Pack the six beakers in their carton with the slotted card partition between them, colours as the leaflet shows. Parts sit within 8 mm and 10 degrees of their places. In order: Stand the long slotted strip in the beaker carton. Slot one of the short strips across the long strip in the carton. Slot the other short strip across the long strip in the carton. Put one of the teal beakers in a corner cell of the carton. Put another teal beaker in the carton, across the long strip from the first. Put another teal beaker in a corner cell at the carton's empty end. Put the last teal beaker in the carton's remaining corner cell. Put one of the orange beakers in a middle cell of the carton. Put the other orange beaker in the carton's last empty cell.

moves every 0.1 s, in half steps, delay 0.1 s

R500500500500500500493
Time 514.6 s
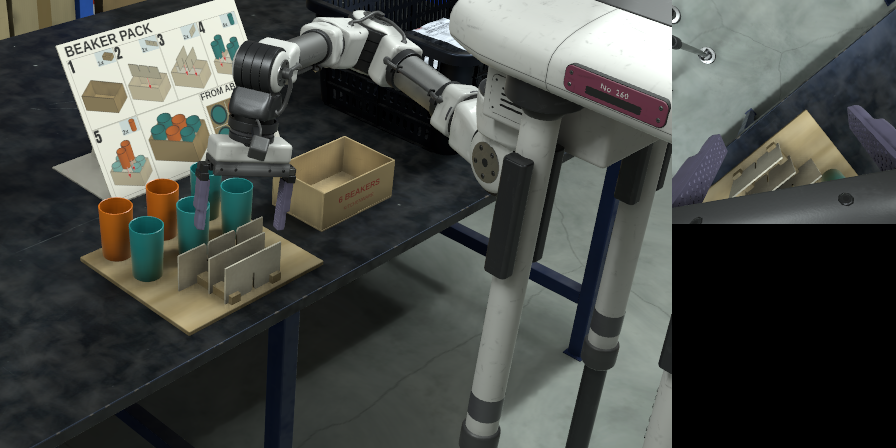C531 R483715595492597478408484464110e527678687

R498502510498506498500
R497506524496518496483
R495510536492526494500
R493512544490532492490
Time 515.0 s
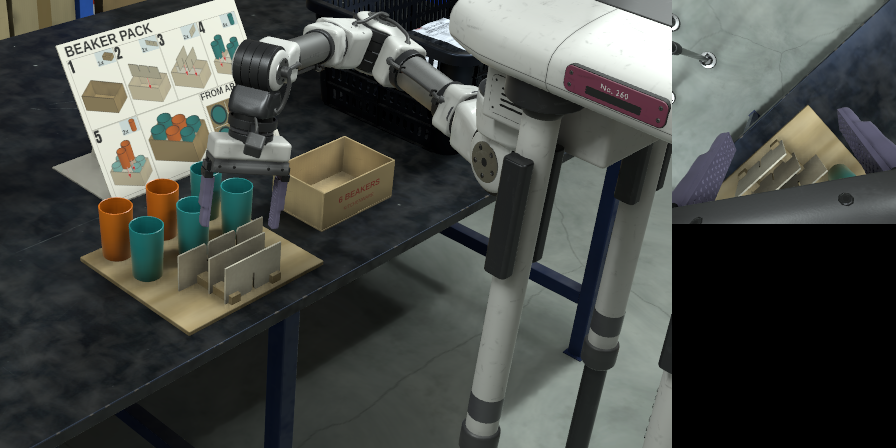C531 R482716597492597477406485469093e529679688

R491514548490534492500
R491514548490534492491
R491514546490534494500
R489512546488534496490
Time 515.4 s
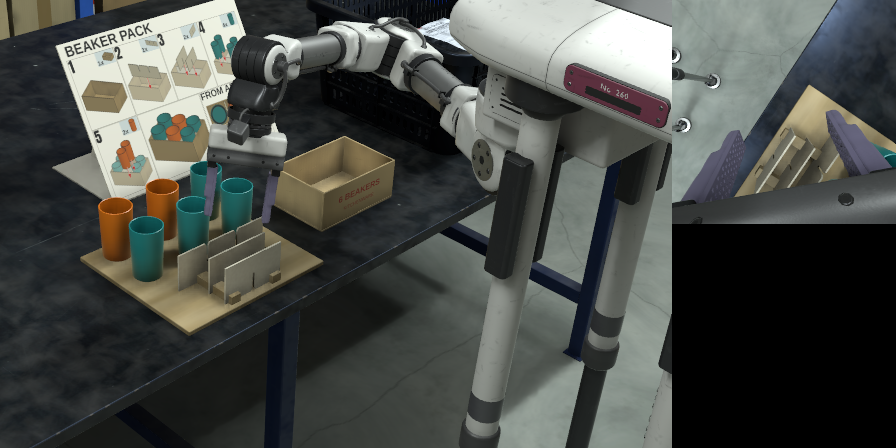C531 R481719608491595471401489497074e538683694

R489512548488534496500
R491512548488534496490
R491514548488534498500
R489514548488534498491
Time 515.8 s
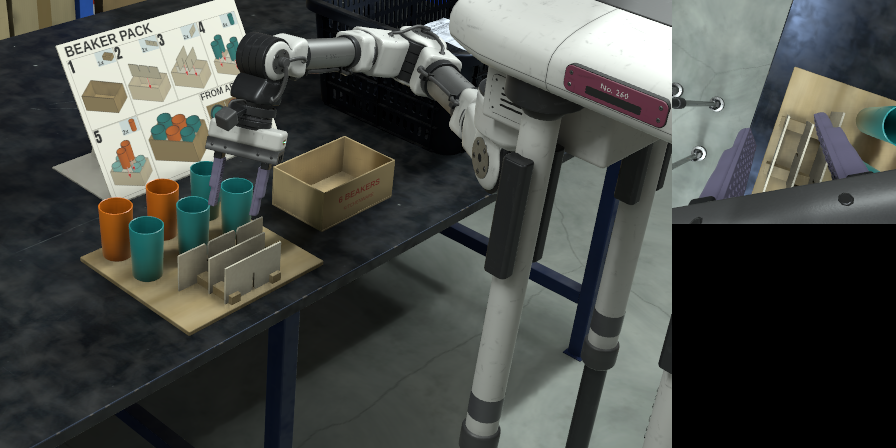C531 R479721617486593466402492520054e549688699

R489512548488534498500
R489512548488534500490
R489512548486534502500
R487512548488534502492
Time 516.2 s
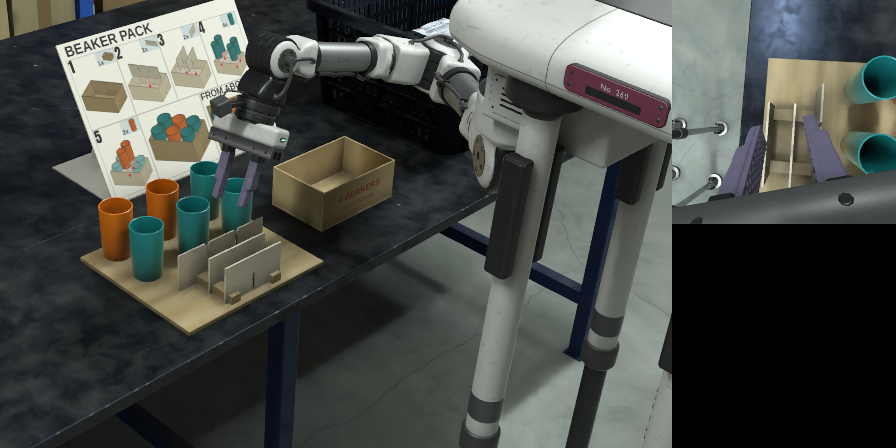C531 R476724629476589462412496548035e560693702

R487518550488532502500
R487528552490528504500
R491534544492522502500
R495534530
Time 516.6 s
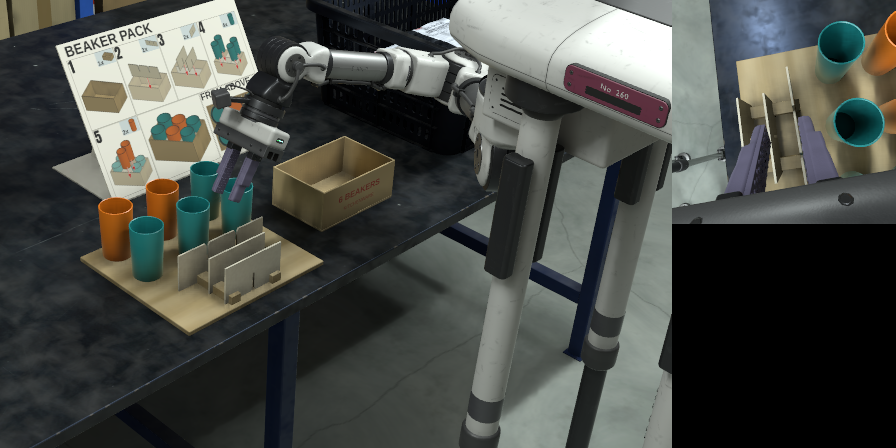C531 R474729640465585461425500566027e570700704

R497526518500504500500
hold
hold
R500502500500500502494
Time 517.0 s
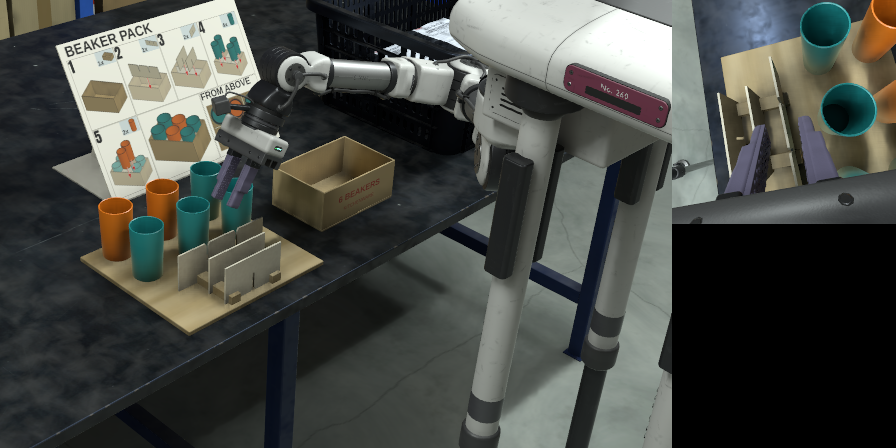C531 R473733643464585461427500569027e573703704

R498522496
R496544490500498500500
R496562486
R494568486500498500494e500540492
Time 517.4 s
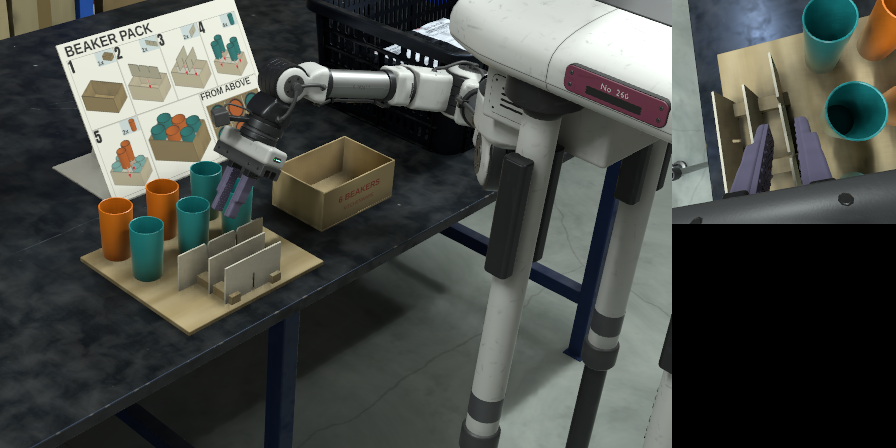C531 R473739641464585461427500568021e574706703

R494558486e494536490
R494542490500500500495
R496522494
R498508498500500500497
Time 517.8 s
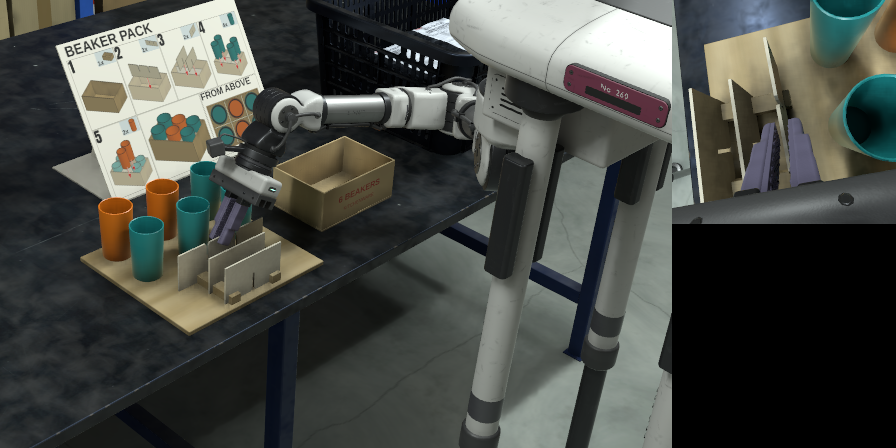C531 R471750639464585461426500568010e573713701

hold
R500498500500500500497
hold
hold
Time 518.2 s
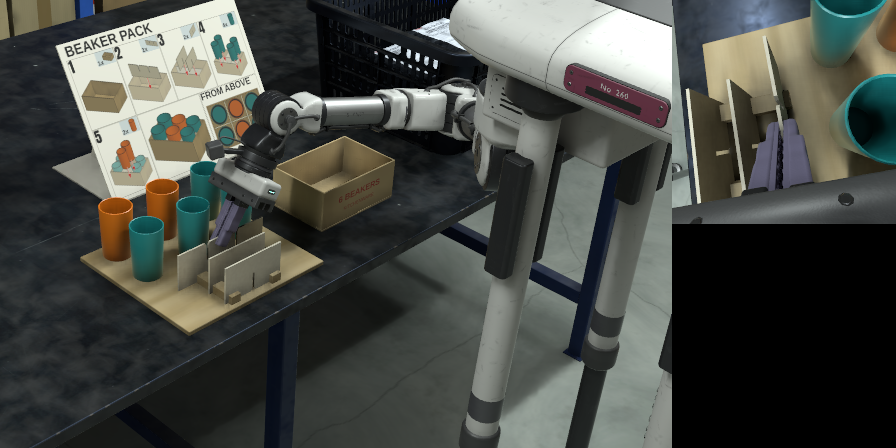C531 R471751639464585461426500568002e572713701

hold
R500476500
R500448500500500500504
R504420504
R508406512500502500500
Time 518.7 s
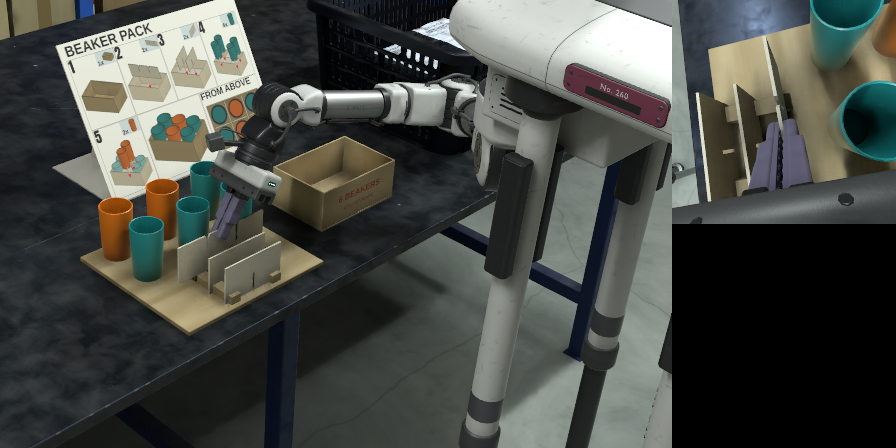C531 R471745639464585461426500568002e572710702

R523408531500506500500
R537424553500508500500
R552452573500510500500
R558478582500512500500e588508498
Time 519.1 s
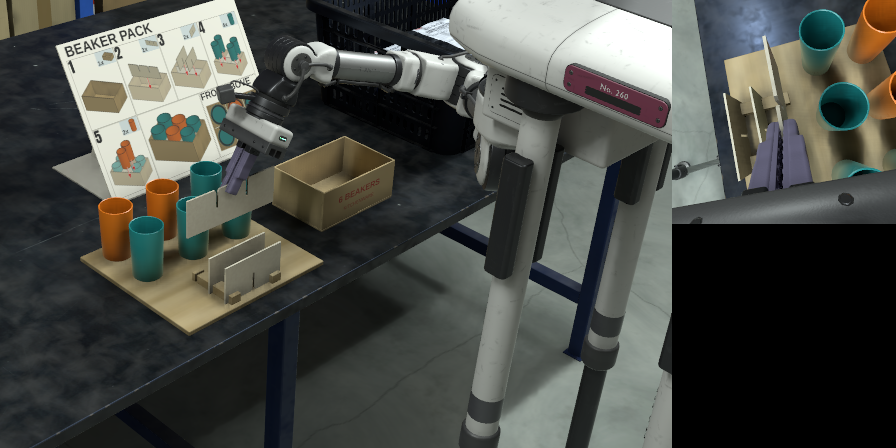C531 R476727645462585463429500570002e577701704

R562494588500512500500
R563498590500512500500
R563500590500514498500
R563500590500514498500
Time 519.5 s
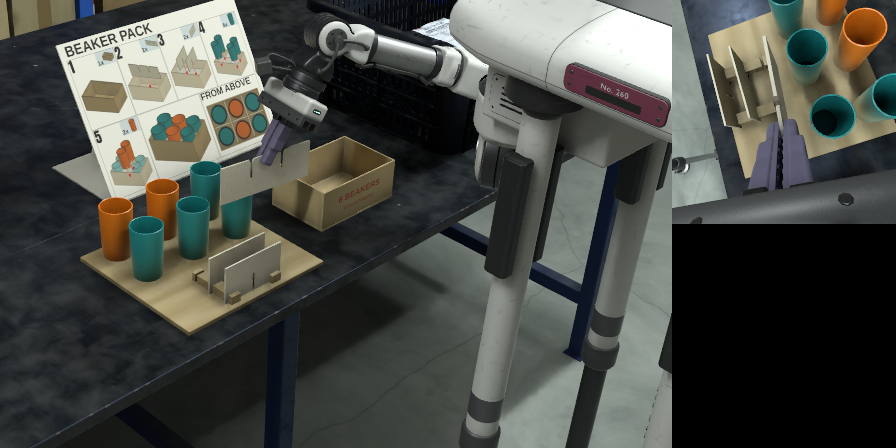C531 R489724664459584466435499576002e596703703

R565502590500512500500
R565502590500512500500
R563500590500514500500
R560502588500512498500
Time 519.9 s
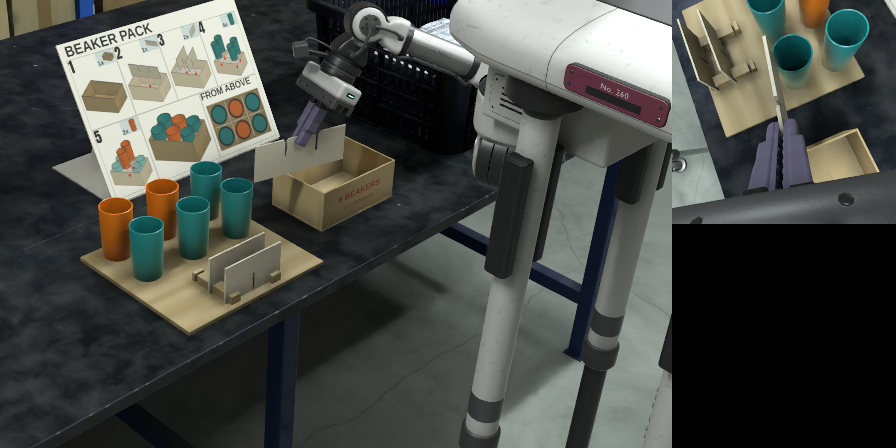C531 R502724683456584470443500582002e613705697

R558510582500510498500
R554516575
R542518557
R527516537502502500500
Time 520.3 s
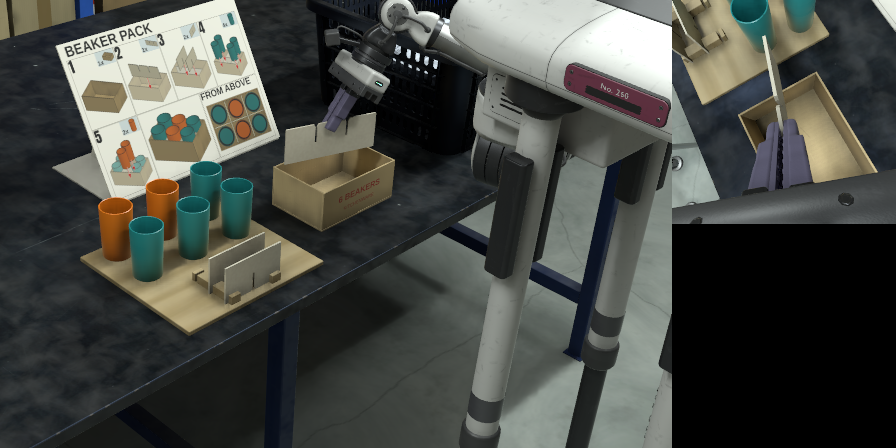C531 R513725699454584472449500586002e623707693

R512510518
hold
hold
hold
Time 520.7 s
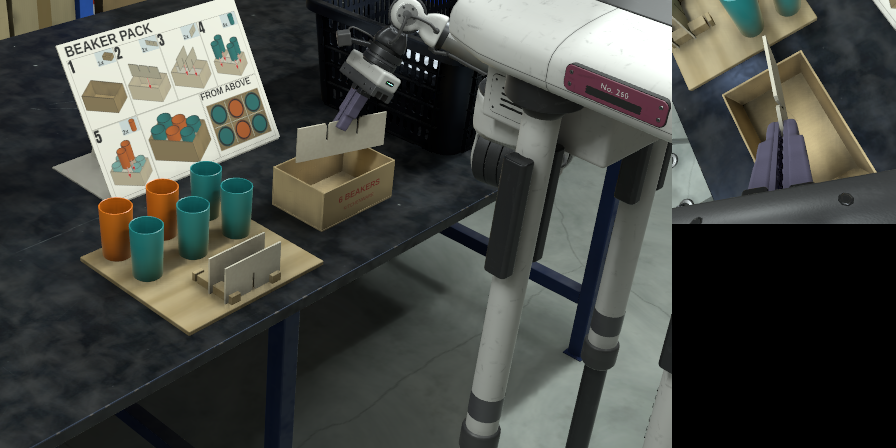C531 R518728706454585474450500586002e625708691

R490514500
R484528500500498500500
R488538500498494500500
R496542500500490500500
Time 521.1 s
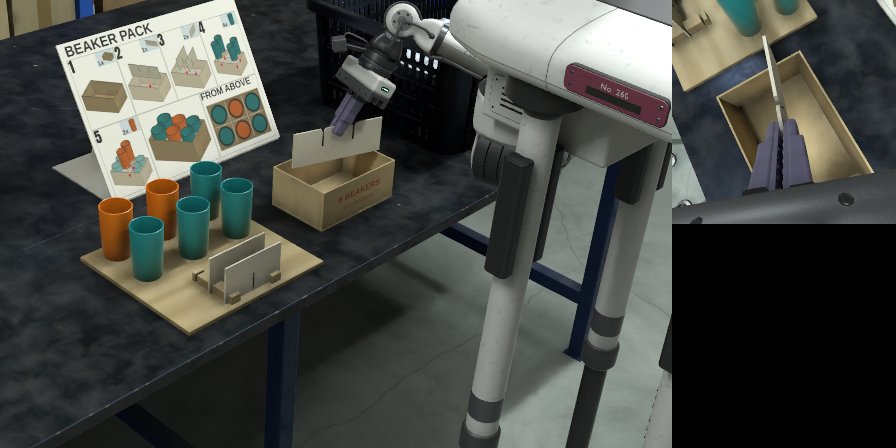C531 R516732706454585473449500586002e624710691

R500544498500480500500
R502544498500470500500
R502544498500466500500
R502544500500468500500
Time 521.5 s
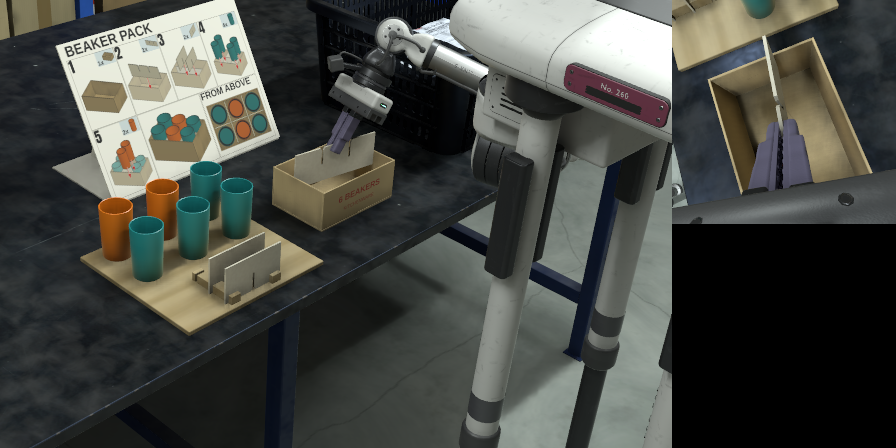C531 R516740705458584466438500578002e621714691

R500542500500480500500
R500540500
R502532500
R502522500
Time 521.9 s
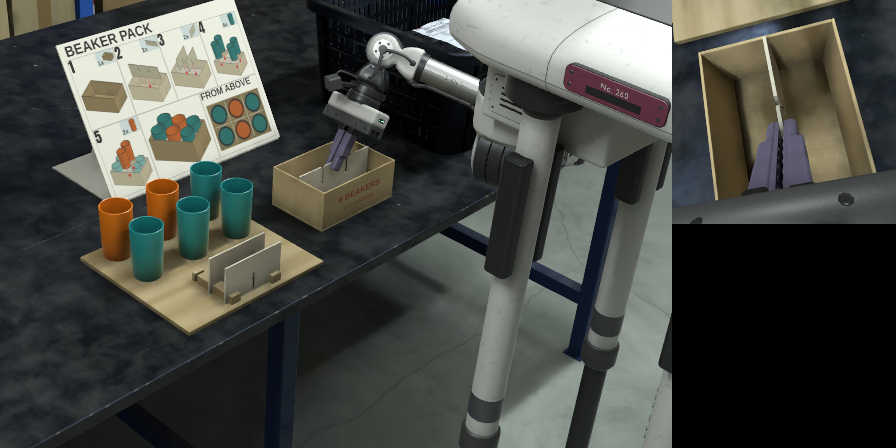C531 R516750705464584460426500568002e618717692

R500512500
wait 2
R500500500500500500510
R500500500500500500506
hold
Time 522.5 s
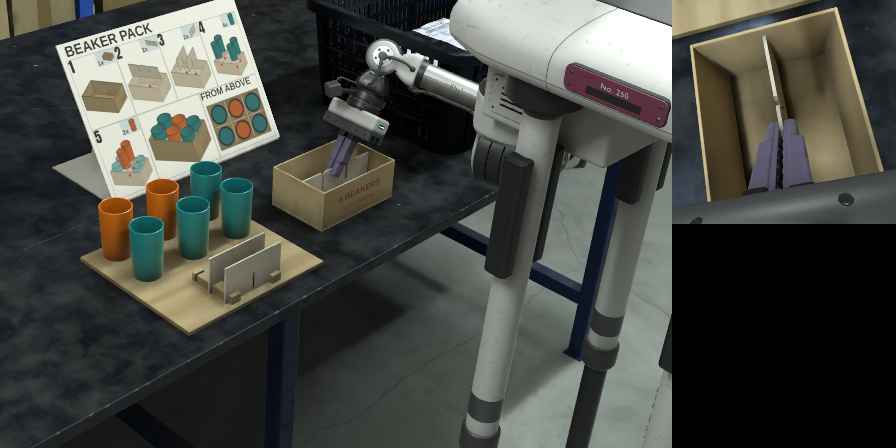C531 R517752705463584460426500568002e619719691

hold
hold
hold
R500500500500500500508
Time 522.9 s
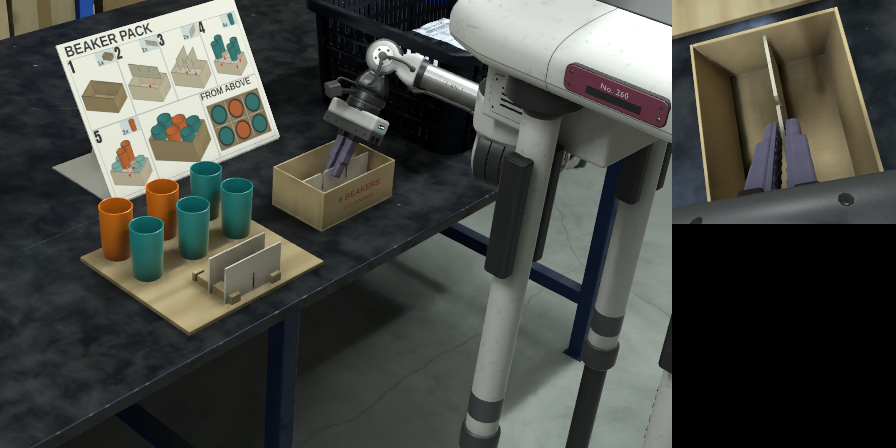C531 R517752705464584461426500568006e619719691

hold
hold
hold
hold
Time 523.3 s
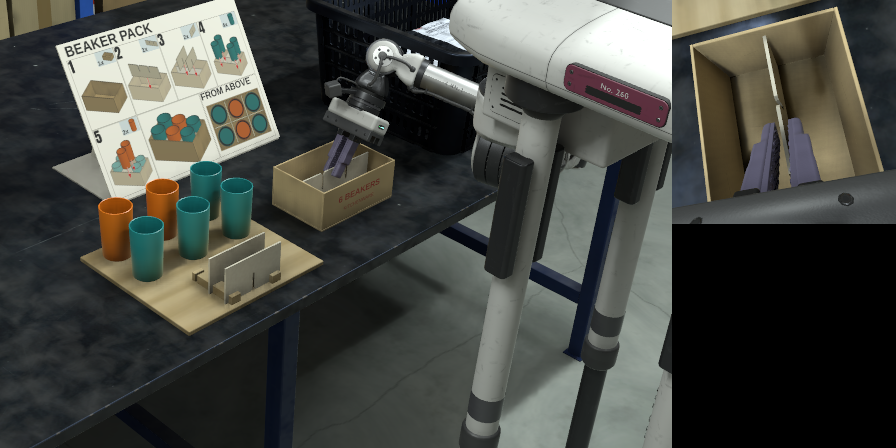C531 R517752705464584461426500568014e619719691

hold
hold
R500500500500500500495
hold
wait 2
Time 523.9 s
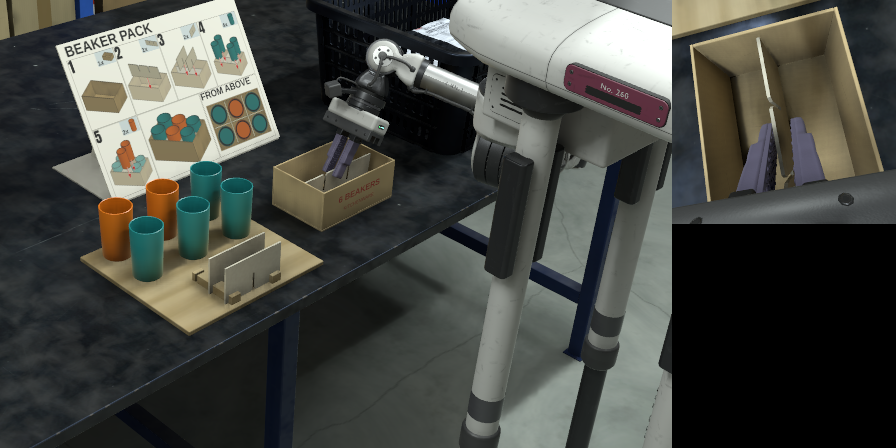C531 R517752705464584461426500568014e619719691

R500500500500500500497
hold
R500500500500500500497
hold
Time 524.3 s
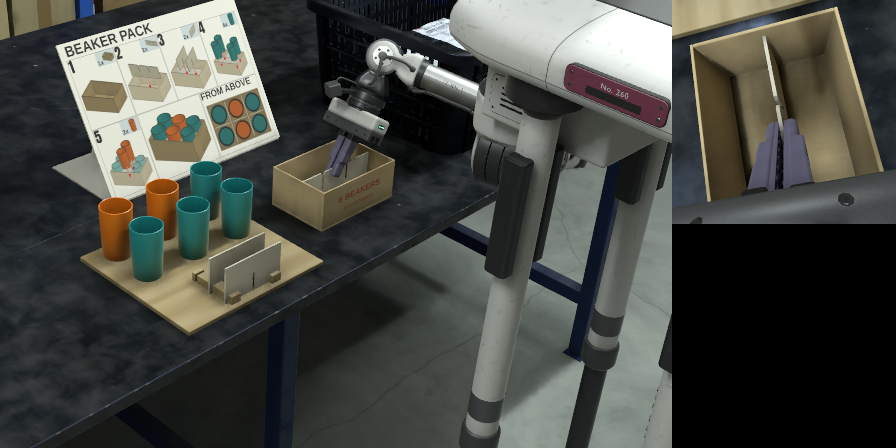C531 R517752705464584461426500568003e619719691

hold
R500500500500500500504
R500498500
R500496500
R500494500
hold
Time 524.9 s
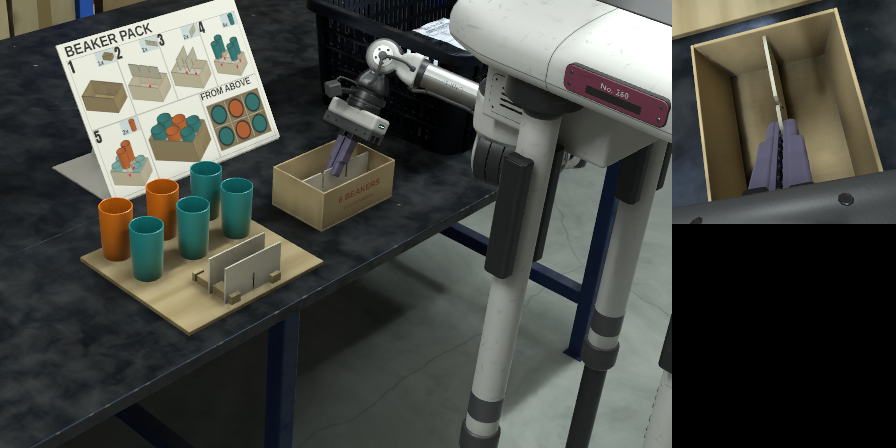C531 R517752705464584461426500568002e619719691

R500502500
R500506500
R500506500
hold
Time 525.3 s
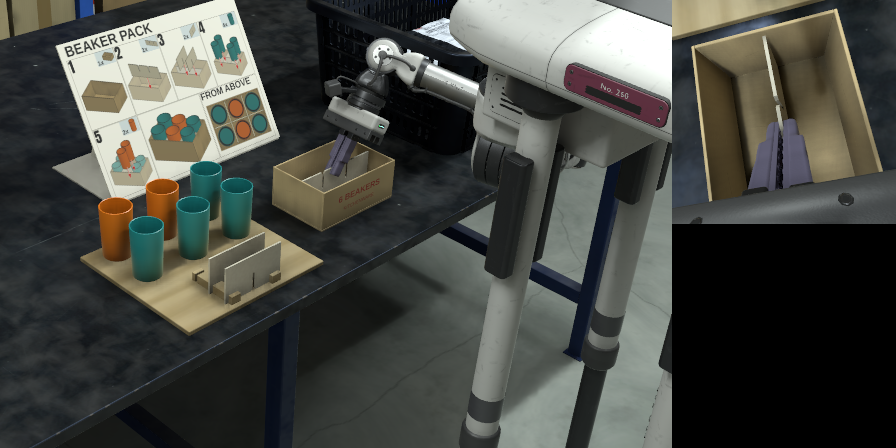C531 R517752705464584460426500568002e619719691

hold
R500500500500500500510
R500500500500500500506
Re496506500
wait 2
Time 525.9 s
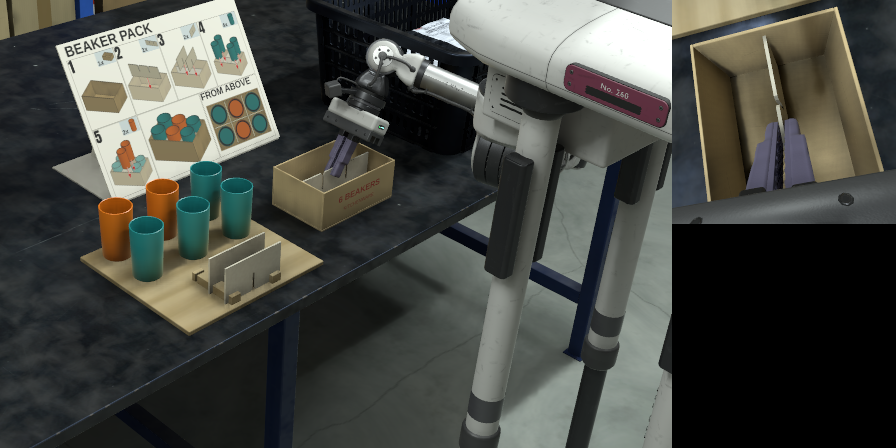C531 R517752705464584461426500568004e618719691

hold
R500500500500500500508
hold
hold
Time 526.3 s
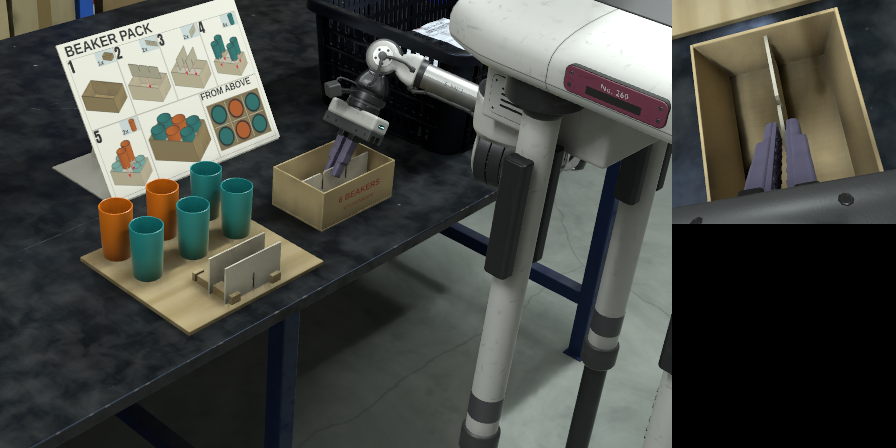C531 R517752705464584460426500568006e618720691

hold
hold
hold
R500478500
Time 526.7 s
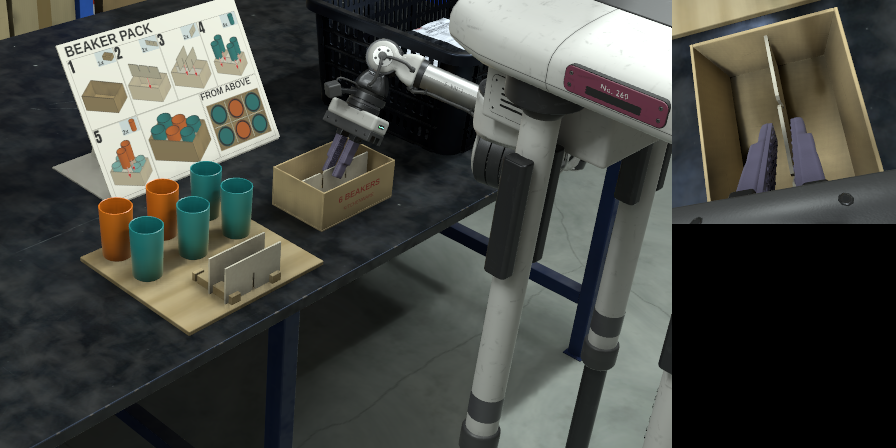C531 R517752705464584460426500568014e618720691

R500454498
R498428492
R491416478
R483428452498500502500
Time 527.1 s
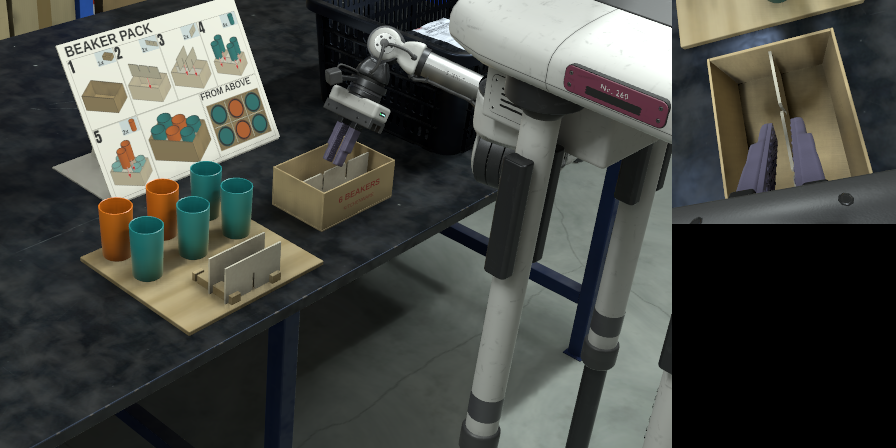C531 R517746705464584461427500568014e618715693

R474450427498498502503
R468476411496498502500
R465492403496500504505
R465500401496500504500
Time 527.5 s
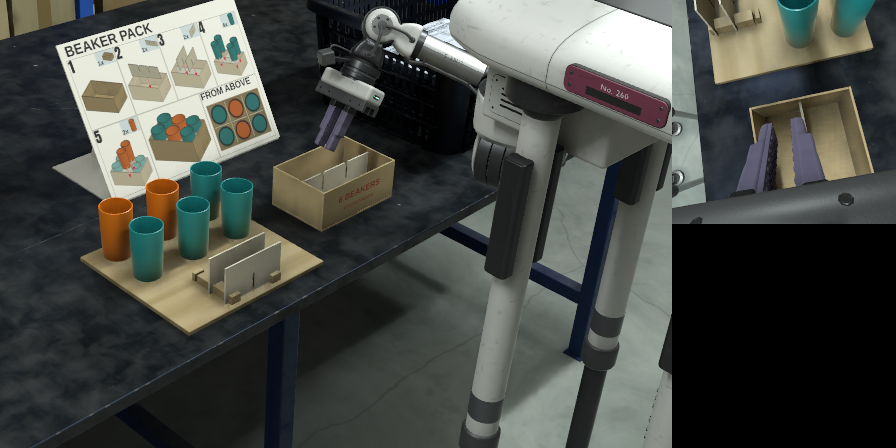C531 R511732691463584459426500567014e616711695

R465500401496500504507
R465500401494500504500
R465498403
R465498403496500502500
